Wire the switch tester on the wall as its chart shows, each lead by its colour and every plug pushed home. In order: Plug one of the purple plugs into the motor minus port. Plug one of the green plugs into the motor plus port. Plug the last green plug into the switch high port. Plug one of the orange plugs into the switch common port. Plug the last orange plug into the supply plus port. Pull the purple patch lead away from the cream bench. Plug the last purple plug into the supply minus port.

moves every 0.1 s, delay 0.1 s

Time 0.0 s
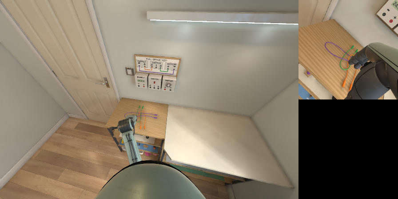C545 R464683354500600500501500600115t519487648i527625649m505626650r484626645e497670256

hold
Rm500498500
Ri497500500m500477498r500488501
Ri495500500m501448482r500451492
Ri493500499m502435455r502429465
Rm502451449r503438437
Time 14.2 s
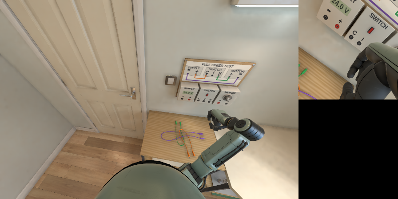C545 R603647342500598518513483598004t522540628i524573630m508553590r486549580e550653270

R500519500e500520500
R500520500e500520500
R500519500e500520500
R500519500e500520500
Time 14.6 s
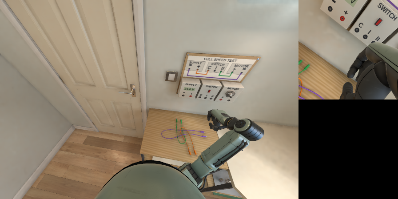C545 R603647342500598518513483598004t522540628i524573630m508553590r486549580e550653270

R500520500e500520500
R500520500e500520500
R500519500e500520500
R500518500e500520500
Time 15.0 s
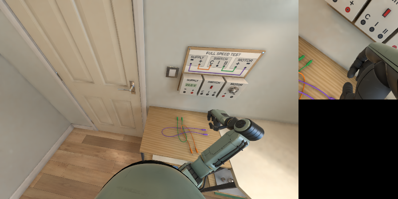C545 R603647342500598518513483598004t522540628i524573630m508553590r486549580e550653270

R500516500e501519501
R500511500e503516502
R500505500e502509501
hold
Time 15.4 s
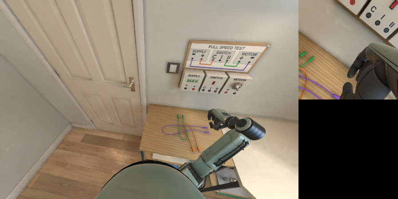C545 R603645342500598518513483598004t522540628i524573630m508553590r486549580e551653271

hold
hold
hold
R506509499498499499500
R512517497496498499500
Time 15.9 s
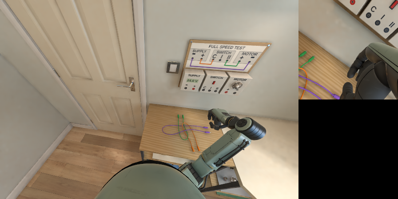C545 R603645342500598518513483598004t522540628i524573630m508553590r486549580e551654271

R519524496493496500500
R523528496492495499500
R523530496492496499500
R520530496492496499500
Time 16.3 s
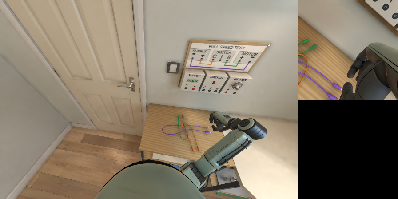C545 R610655340500600508507492599004t522540628i524573630m508553590r486549580e554652271

R513526498495497499500
R507521499498499499500
R503512499499500499500
hold
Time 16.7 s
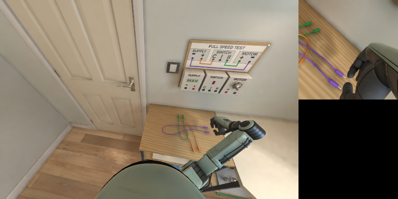C545 R617666339501600500503500600004t522540628i524573630m508553590r486549580e555651272

hold
R496505502500500499500
R493512505501501498500
R491517507502502497500
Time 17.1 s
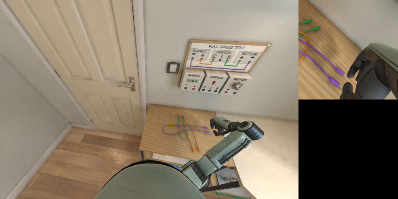C545 R617668339501600500503500600004t522540628i524573630m508553590r486549580e554652272

R491519507502502496500
R493519504502502495500
R495518503501502496500
R497517502501501498500
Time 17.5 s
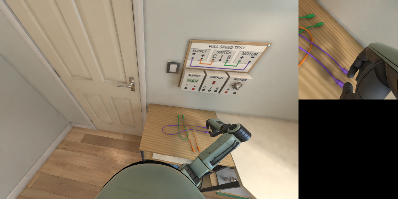C545 R614676342507600502506497600004t522540628i524573630m508553590r486549580e547657269

R500516500
R501511499
R500506499
R499504498498501500500
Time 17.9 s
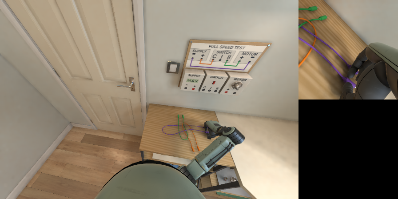C545 R613682342509600503507496600004t522540628i524573630m508553590r486549580e544659268

R499504497496501500500
R500503499496500500500
R500502500
hold
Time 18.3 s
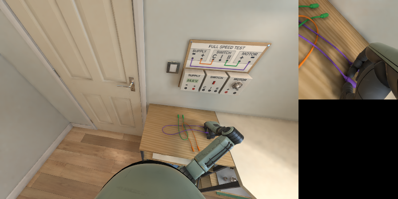C545 R613683341509600500508499600004t522540628i524572630m508553590r486549580e543659268

Rt500503500i500499501
Rt500506500i500496500
hold
Ri500495500
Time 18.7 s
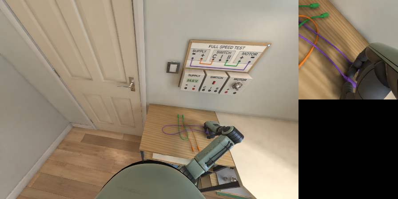C545 R613683341509600499507500600001t522542628i524572630m508553590r486549580e544658268

Rt500500499i500499499
Rt501503498i501496498m500500497r500500497
Rt501507496i501493496m500499496r500500496
Rt501508496
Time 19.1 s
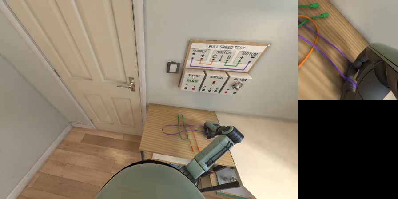C545 R613683341509600499508500600000t522543628i524570630m508553589r486549580e543658268

R500500500t501509496i501492497m500500496r500500496
Rm500500496
Rm500500496r500500497
Rm500500496r500501497
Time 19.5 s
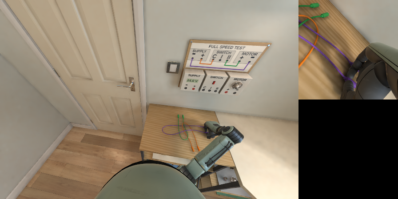C545 R613683341509600499507500600000t522544628i524569630m508552584r486549574e544658268

Rm500500496r500501497
R500500500
R500495500m500500497r500501497
R500488500
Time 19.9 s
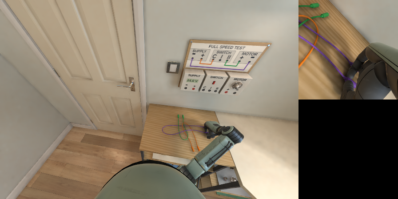C545 R613683341509600499507500600000t522544628i524569630m508552579r486550571e544658268

R501478501m500501498r500501497
R502471501500500498500
R504465502498500486500
R505463502496501473500
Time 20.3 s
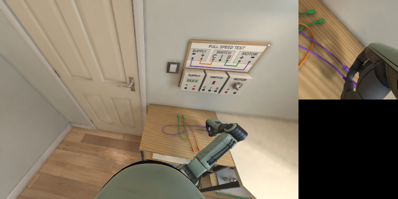C545 R613675341511599499508500600000t522545628i524569630m508553577r486551568e546657270

R505462504494502468500
R507462505492503468500
R510464505488504468500
R511467505485504469500
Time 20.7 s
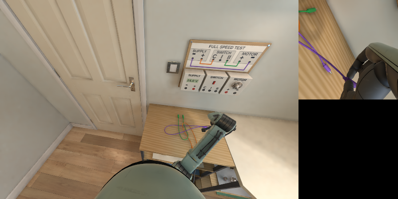C545 R618657343551585491511504599000t522545628i524569630m508553576r486551567e539659274

R511468506483504471500
R512470507480505472500
R512473508477505474500
R512476508476505476500
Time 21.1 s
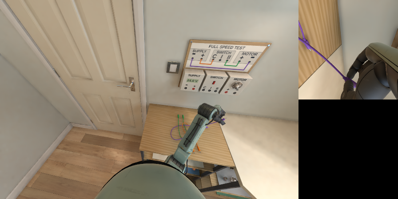C545 R625642344580551469523521595000t522545628i524569630m508553576r486551567e534658282

R512478508474505477500
R511480507473505479500
R511481508472505481500
R511483508471505482500
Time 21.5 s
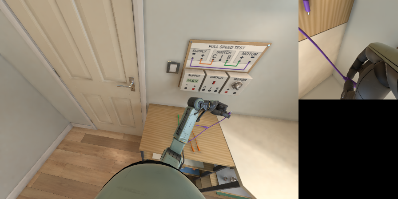C545 R630630346587506451542544580000t522545628i524569630m508553576r486551567e531654290

R511485507471505483500
R510486507470505484500
R510486507470505485500
R511487507470505486500
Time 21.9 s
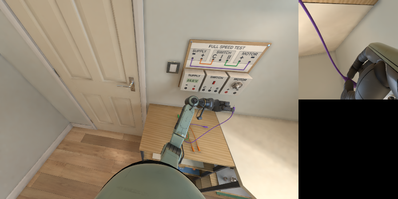C545 R635621349579462451561560551000t522545628i524569630m508553576r486551567e532651295

R511487506470505486500
R511488506470505487500
R511488507470505487500
R510488508470505487500
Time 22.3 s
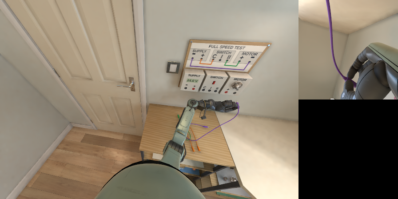C545 R639613353563428471577561517000t522545628i524569630m508553576r486551567e535648297

R509489509472505488500
R509490509476504490500t502508496i502492495m500501499r500501500
R508491513484503493500
R506491515491502496500
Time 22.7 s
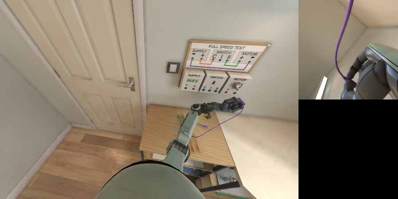C545 R642608358548412501587547487000t522545628i524569630m508553576r486551567e540647296

R503494510496501498500
hold
hold
hold
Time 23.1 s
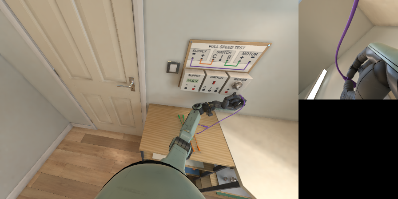C545 R644605363544410508589542482000t522545628i525569630m508554576r486552567e543643299

hold
hold
hold
R500505500e500506500
R500511500e500512500
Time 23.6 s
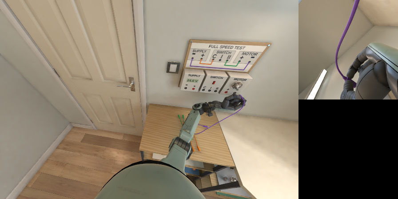C545 R644605363544411508589542482000t522545628i525569630m508554576r486552567e543643299

R500514501e500515499
R500509501e500510500
Re500503499
hold
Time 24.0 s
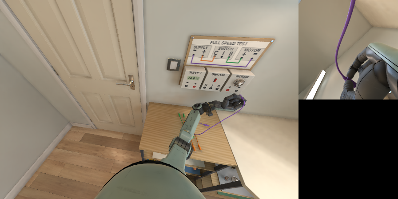C545 R644605363544411508589542482000t522545628i525569630m508554576r486552567e543643299

hold
hold
hold
R501500506
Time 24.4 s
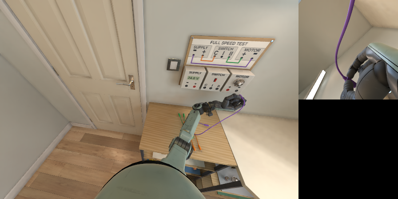C545 R644605363544411508589542482000t522545628i525569630m508554576r486552567e543643299

R503500512
R503500514
R503500513
R502499510
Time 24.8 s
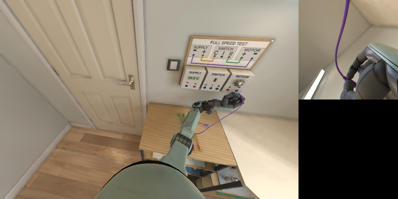C545 R645605368544410507589542482000t522545628i525569630m508554576r486552567e544639303

R501499508t502508497
R501500507
R501500506
R501500504
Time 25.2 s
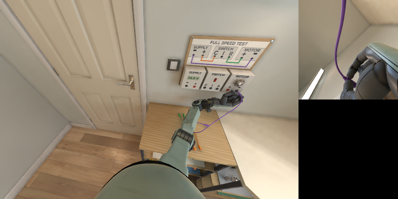C545 R646605371544410507589542482000t523545628i525569630m508554576r486552567e546634307

R501501503
hold
hold
hold
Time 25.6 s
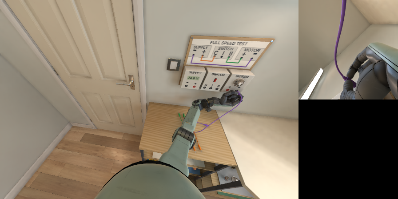C545 R646606372544411507589542482000t523545628i525569630m508554576r486552567e547633308

hold
R500501502t503514493i502486491m500500501r500500501
R500502503t504521488i504479486
R500501506t504522487i505478485
R500500509t504523487
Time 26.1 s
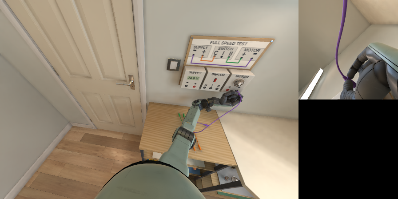C545 R646606373544411507589542482000t523545628i524569630m508554576r486552568e547632309

R499500511r500500499
R499501511i505477485m500500499
R500501513
R500500515
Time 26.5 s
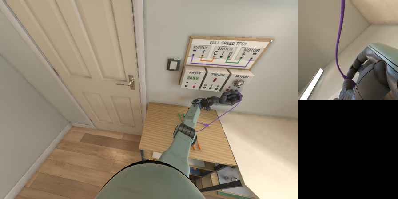C545 R647606375544410507589542481000t525546628i525569630m508554576r486552568e549627313

R498500514t500522486
hold
R497500506
R497500502
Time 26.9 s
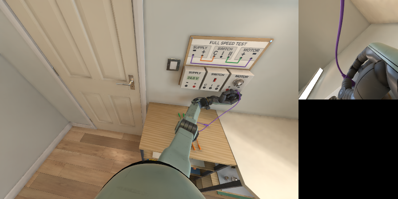C545 R647606377544410507589542481000t527546628i525569630m508554575r486552567e550623316

R497500502
R498500502500499500500
hold
hold
